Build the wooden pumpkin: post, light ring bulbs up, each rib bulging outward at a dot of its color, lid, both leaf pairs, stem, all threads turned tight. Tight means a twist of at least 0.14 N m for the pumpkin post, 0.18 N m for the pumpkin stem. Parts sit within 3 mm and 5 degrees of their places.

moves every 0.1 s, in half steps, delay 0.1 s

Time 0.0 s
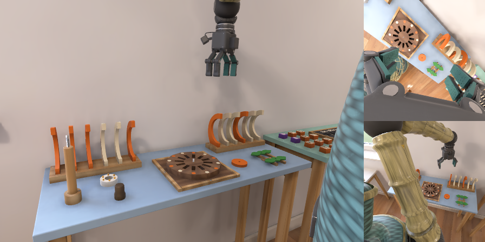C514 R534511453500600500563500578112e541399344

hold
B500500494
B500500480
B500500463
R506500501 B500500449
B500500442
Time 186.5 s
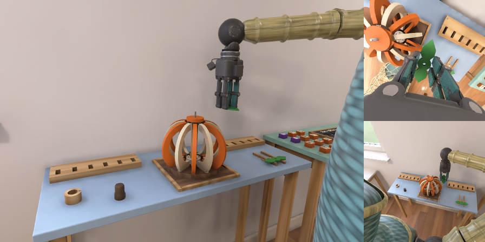C514 R535531440500600501578500563031e654464432

R398480454499422502500e403482519
R411500458499442502500e415490516
R442524473499466502500e444502513
R474536489499486502500e475510509
R494528498e495512507
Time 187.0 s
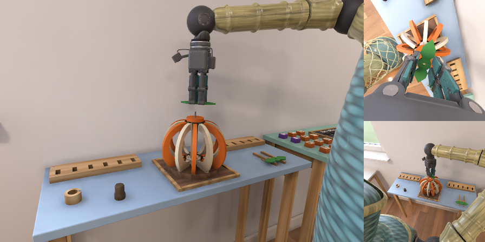C514 R510528428499600501525500597031e629459436

hold
hold
hold
hold
R500504500
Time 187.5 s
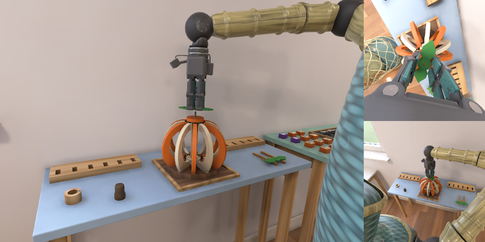C514 R509532428498600500523500597031e629461437

R500508500
R498510499
R498510499
R500510500
R500510500
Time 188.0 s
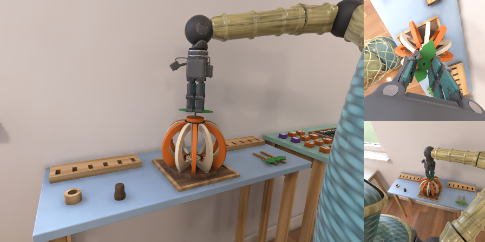C514 R509534428498600500523500597031e628461437

R500510500
R498510499
R498510499
R501510498
R501510498
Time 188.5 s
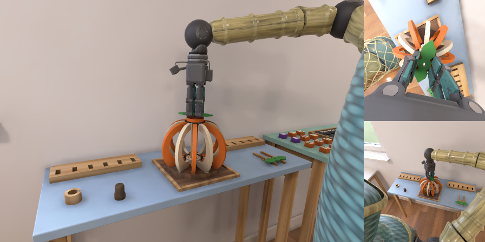C514 R509537428498600500523500597031e628462438

R500508500
hold
R498500499
hold
hold
R500500500500500500513
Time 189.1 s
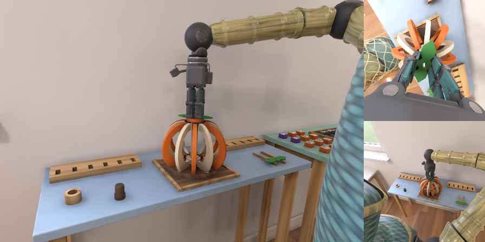C514 R509538428498600500523500597031e628462438

hold
hold
hold
hold
R501480498e505500498
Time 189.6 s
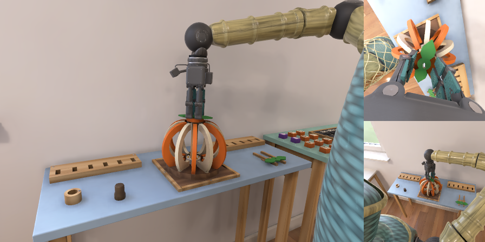C514 R509539428498600500523500597044e628462438

R503452499e509490493
R520448504502496501500e528490490
R548466510500492500500e554500491
R582496518498486499500e584522492
R605518523500478500500e606542491
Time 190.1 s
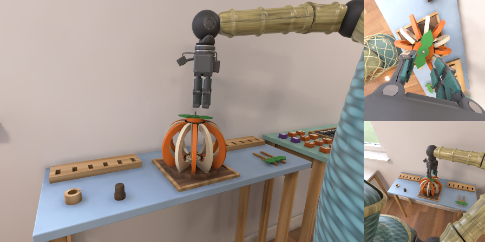C514 R517529430498600500519500598044e635461436

R614536523500474500500e615556486
R614546523499472497500e614562482
R612552524499472497500e608566477
R609556525499472497500e603568472
R607562524499472497500e601572467
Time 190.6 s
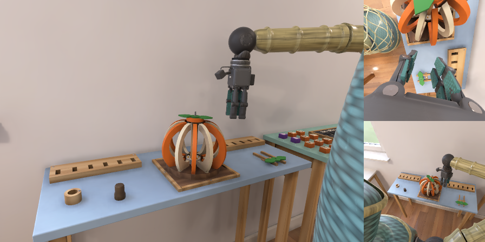C514 R548541437498600500494500600044e665477432

R603564523501470498500
R602568522501470498500
R598570520501472498500
R594578519501474498500
R590582519501474498500
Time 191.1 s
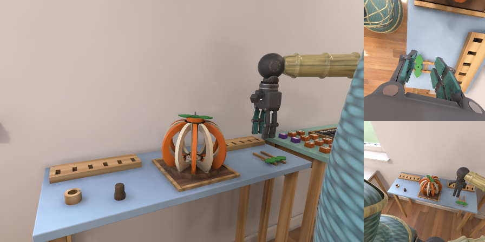C514 R576560443499600500467500594044e692497421

R572580515501478498500
R544570508501488498500
R520546504501496498500
R506518501
hold
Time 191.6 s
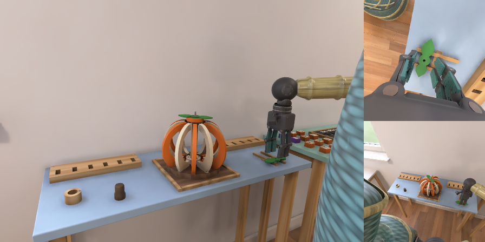C514 R590578446500600500455500589044e704509411

R498498499500500500500
hold
R498506499
R498518499500502500500
R498522499
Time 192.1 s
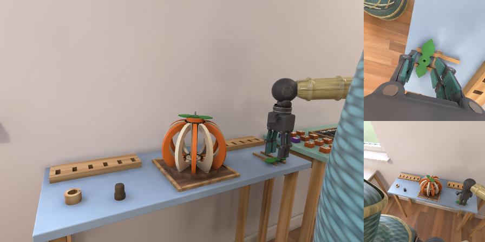C514 R590579446500600500455500589044e704509411

R498518499
R500510500
R500504500
hold
R498500499500500500460
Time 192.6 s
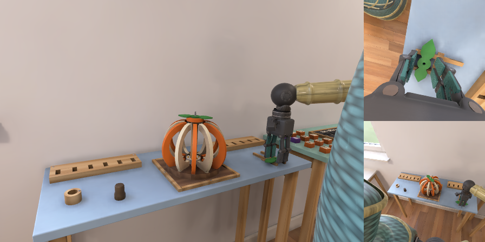C514 R590583446500600500456500590044e704509411

R498498499500500500460
R500498500500500500460
R500500500500500500469
hold
hold
R493462497500498500500
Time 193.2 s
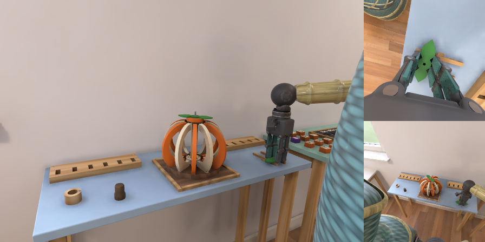C514 R590583446500600500456500590031e704509412

R485422496500494500500
R463400491501484498500
R439396485501474498500e457456538
R421402481500468500500e438444548
R413412480498466499500
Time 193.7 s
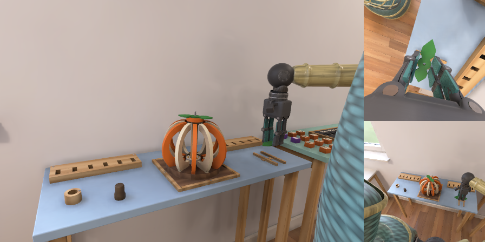C514 R582563444500600501445499584031e699503416

R405418479500466500500
R397424477499466502500
R395430477499466502500
R395436477499468502500e404436537
R391442475499468502500e398442535
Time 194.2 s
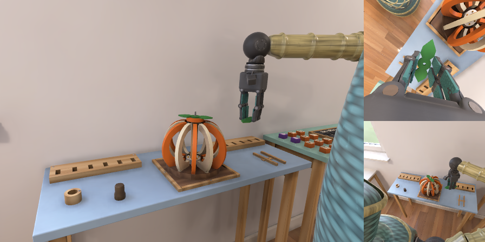C514 R556541438500600500421500562031e675482429

R387448475499466502500e393444531
R383454474501466503500e387448526
R383462474501468503500e387458521
R388480476499472502500e392468519
R400500479499478502500e402480515
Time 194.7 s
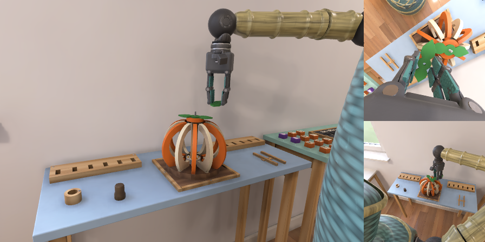C514 R525527431499600500406499534031e644467436

R436522486501488503500e441498512
R472536494501496503500e472512510
R494528499
hold
R500500500500500500500
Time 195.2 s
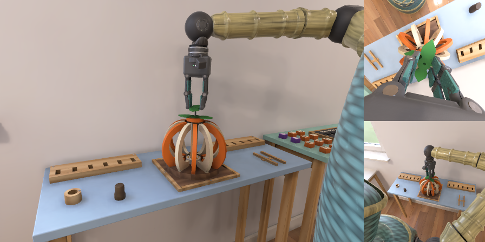C514 R509531428498600500403498524031e629466439

hold
hold
R501504498
R499508497499500497500
R499510497
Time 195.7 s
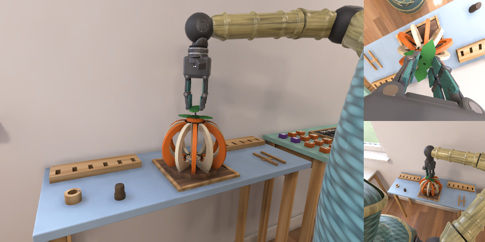C514 R509532428498600500403498523031e629466439

R498512499
R498512499
R500510500
R500510500
R501512498
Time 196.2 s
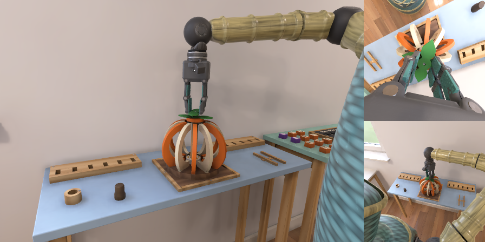C514 R509535428500600499403500523031e628467440

R499512497
R498508499
R498504499
hold
hold
R500500500
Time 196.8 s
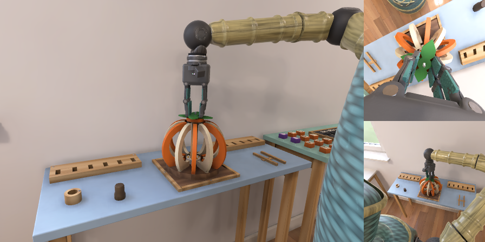C514 R509537428500600500403500524031e628467440

hold
hold
hold
R498500499500500500513
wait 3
R500496500
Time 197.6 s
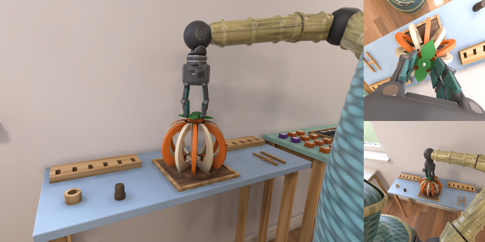C514 R509537428500600499403500523044e628467440

R499472497
R495444496
R481438483501494498500e482470490
R465448470501488498500e463476495
R443480450500482500500e440482498
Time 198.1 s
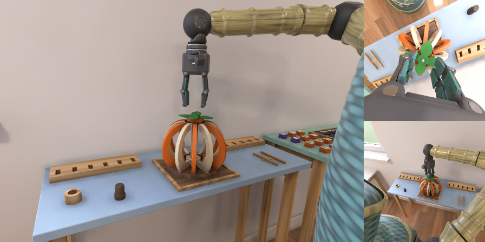C514 R508528426500600500402500522044e626463438

R427508436500476500500e418488500
R421530429500474500500e406498501
R421544431500472500496e403506502
R426554434500472500500e406512501
R427560436499472502500e407522499
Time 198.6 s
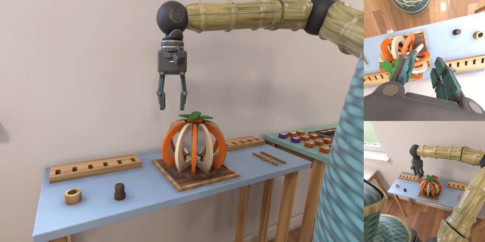C514 R489530410500600500400500499042e604460438

R429566437499472502500e409532500
R431572438499472502500e408532496
R434576441499472502500e410532492
R439578445499472502500e414540492
R443584450499474502500e419548491
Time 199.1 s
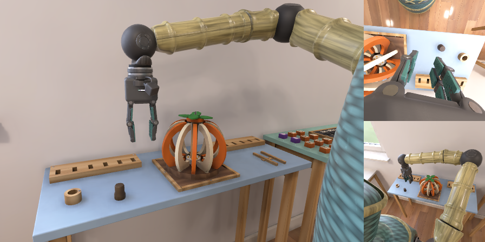C514 R469549392500600500404500473040e577468436

R447588456499476502500e423552491
R463580469500482500500e442546493
R480564481500490500500e465534496
R492536492501496503500e487520501
hold
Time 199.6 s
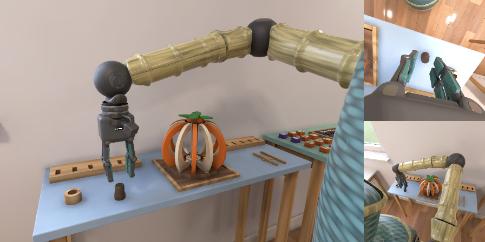C514 R457570382501600500411501455040e559479434

hold
hold
R499506502500498500500
R497514503500496500500
R497532503500496500500
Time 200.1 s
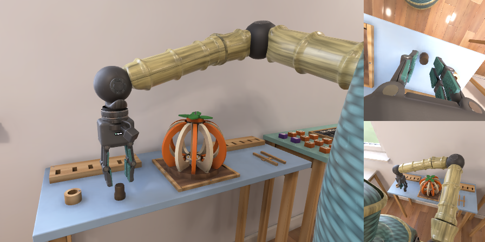C514 R457572382500600500411500454040e559480434

R499544502
R500536500e496524505
R500520500
hold
R501504498
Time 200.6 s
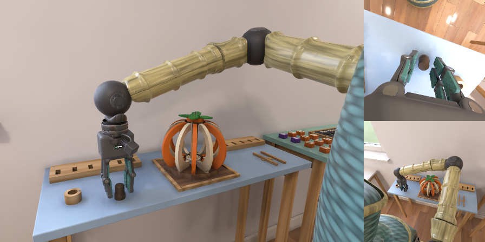C514 R457580382500600500412500452040e557485435

R501502498500500500460
hold
hold
hold
hold
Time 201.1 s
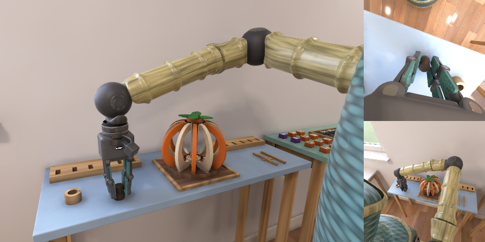C514 R457581382500600500412500452026e557485435

hold
R505466504500498500500
R512432512500494500500e529466504
R529410523500486500500e554462512
R545406537498478499500e570460515
R552406546498472499500e581460515
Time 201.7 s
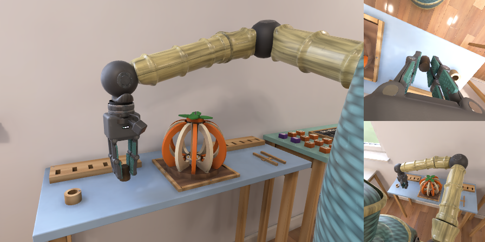C514 R462566386499600500416500446026e564479436

R557410550500470500500e585468515
R560414552501470498500e585476515
R562418553499470497500
R565420556498470499500
R567420557500470500500e591484506
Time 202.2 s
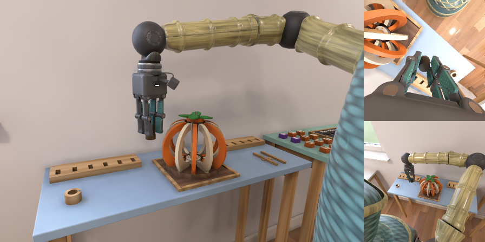C514 R478542400499600500435499424026e587471440

R569422558501470498500e587490505
R570426560499468497500e588492503
R571432563500468500500e587496500
R573438564500470500500e585502499
R571452563501476498500e577508498
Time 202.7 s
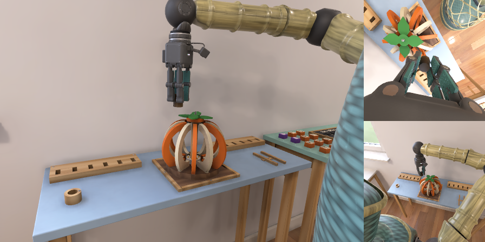C514 R497522417498600500459499409026e612468441

R563472555501482498500e566512498
R541508537501488498500
R520538519
R506556507
R502556501
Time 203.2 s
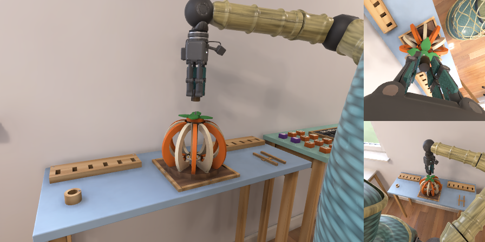C514 R509522428499600500471500404026e628472442

R501534498499500502500
hold
R498500499
Re497508503
hold
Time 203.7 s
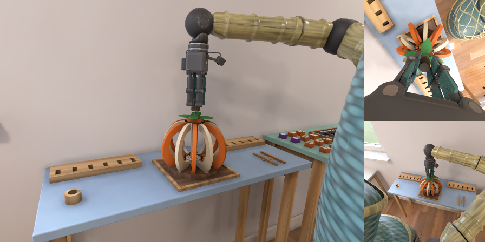C514 R509529428498600500470499404026e629475442

hold
hold
R500502500501500498500
R500506500503500499500
R500508500
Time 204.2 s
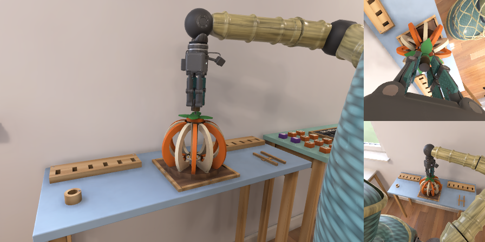C514 R509529428499600500470500404026e628476443

R500508500
R501510498
R499510497
hold
R500500500
hold
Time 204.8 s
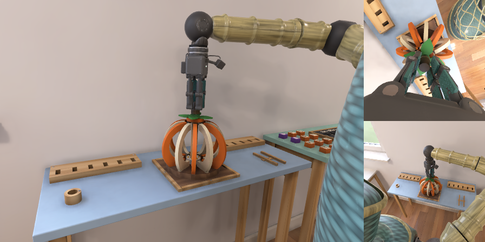C514 R509531428499600501470501404026e628476443

hold
hold
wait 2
R498500499500544500504
R498500499500586500500e499478493
R499500497500600500500e498484495
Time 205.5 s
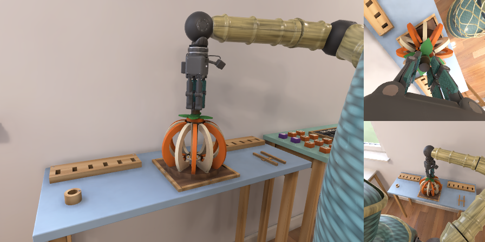C514 R509531428499600501458500409026e628475443

R500500500500602500500
R500500500500602500500e499476491
R501500498500602500500e499478491
R500500500500602500500e499480491
R500500500500602500500
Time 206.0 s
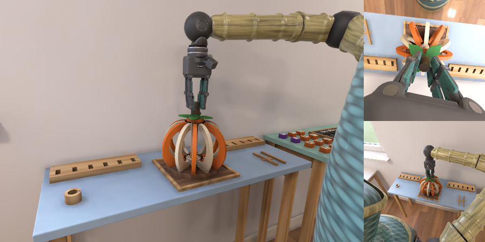C514 R509531428499600500401500483026e628469440

R499500497500602500500e499476491
R499500497500602500500
R500500500500602500500e498478490
R498500499500600500500
R498500499500600500500e498474488
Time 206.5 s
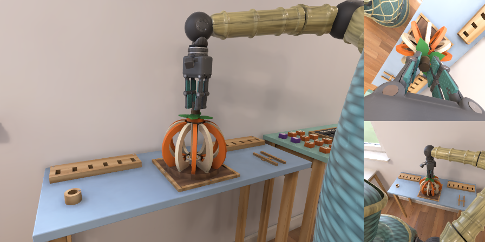C514 R510531428499600500431500573026e629462438

R500500500500602500500
R500500500500604500500e500472485
R498500499500602500500
R498500499500602500500e496468483
R500500500500606500500e496468483
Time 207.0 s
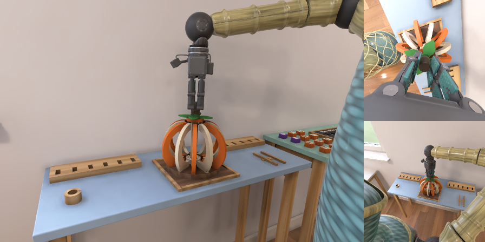C514 R509531428498600499521501598026e628454434

R500500500500608500500e495466481
R500500500500606500500
R500500500500606500500e491460476
R500500500500606500500e489462476
R500500500500606500500e488460473
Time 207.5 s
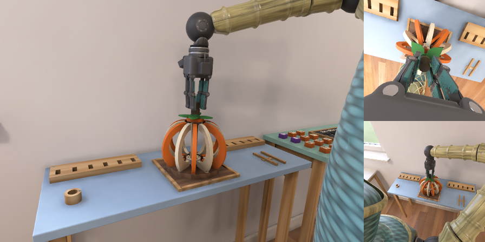C514 R509531428498600500594502533026e627444428

R500500500500608500500e485456470
R499500502501608498500e482452466
R500500500501608498500e477450462
R502500501501610498500e474446459
R502500501500612500500e472444453
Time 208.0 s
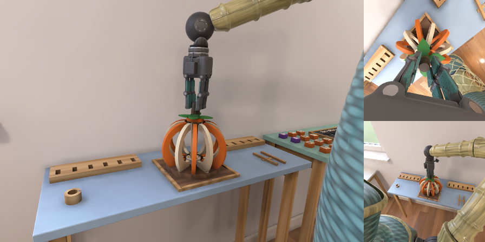C514 R509531428498600501577502437026e622431419

R500500500501608498500e468446452
R501500503501584498500
R500500500501556498500e469456456
R500500500501542498500e445434424
R502500501501538498500e422420397
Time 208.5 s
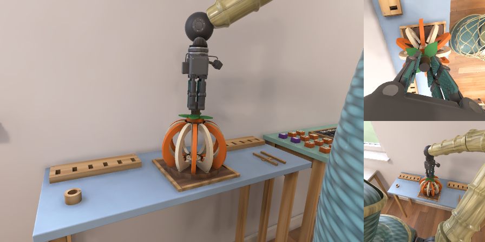C514 R509531428499600500503501400026e614418407

R500500500503538499500e415426389
R502500501503538499500e415440398
R501500503502524501500e445466435
hold
hold
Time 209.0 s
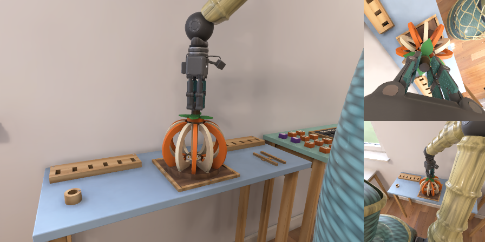C514 R509531428499600501471500404026e596402383

R502500501500500500500
R500500500
hold
hold
hold
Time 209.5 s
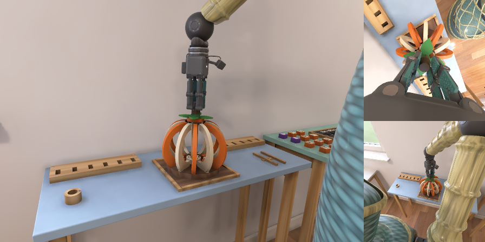C514 R509531428499600501470500405026e595402382

hold
hold
hold
hold
R500500500500500500510
hold
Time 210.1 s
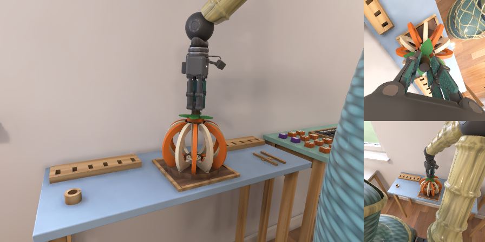C514 R509531428499600501470500405026e595402382

hold
hold
R498500499500484500500
R500500500501440498500e534518538
R500500500501400498500
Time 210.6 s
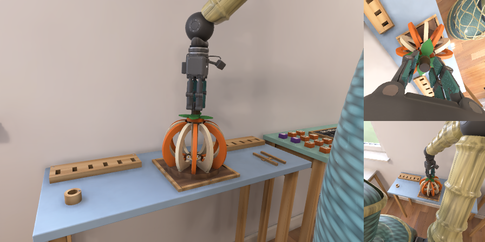C514 R509531428499600501474500403036e596402383

R502500501500384500500e565544576
R500500500499382502500e568554581
R500500500500384500500e559556575
R498500499500384500500
R499500497500384500500e544560565
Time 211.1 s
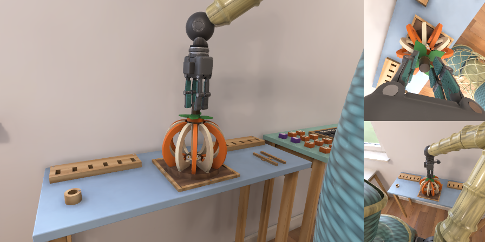C514 R510531428498600501571502430036e612414403

R499502497500384500500
R500502500498386499500e534560554
R498500499498388499500
R498500499500390500500e525554543
R499500497500392500500
